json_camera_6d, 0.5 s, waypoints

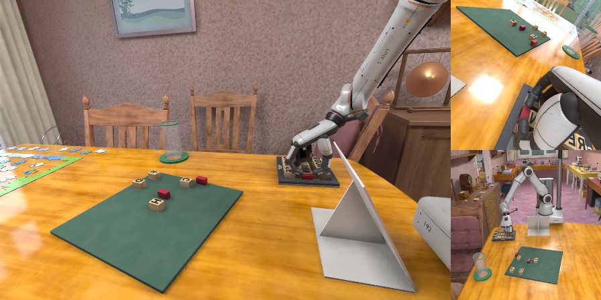R 280 87 747, 2 98 18, -98 -2 18, 15, tips 24 42 155, 25 91 157, 9 64 89, -15 61 80, -31 59 72. Base. Camera 376, -4 -94 -35
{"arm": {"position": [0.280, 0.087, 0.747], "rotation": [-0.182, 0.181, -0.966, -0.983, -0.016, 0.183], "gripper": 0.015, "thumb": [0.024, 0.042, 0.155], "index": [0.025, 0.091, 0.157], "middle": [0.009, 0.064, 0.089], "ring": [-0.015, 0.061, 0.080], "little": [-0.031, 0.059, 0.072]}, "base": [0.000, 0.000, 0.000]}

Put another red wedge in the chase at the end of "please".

{"arm": {"position": [0.280, 0.077, 0.743], "rotation": [-0.177, 0.180, -0.968, -0.984, -0.015, 0.178], "gripper": 0.022, "thumb": [0.023, 0.037, 0.155], "index": [0.024, 0.097, 0.156], "middle": [0.009, 0.063, 0.097], "ring": [-0.014, 0.059, 0.085], "little": [-0.032, 0.058, 0.077]}, "base": [0.000, 0.000, 0.000]}
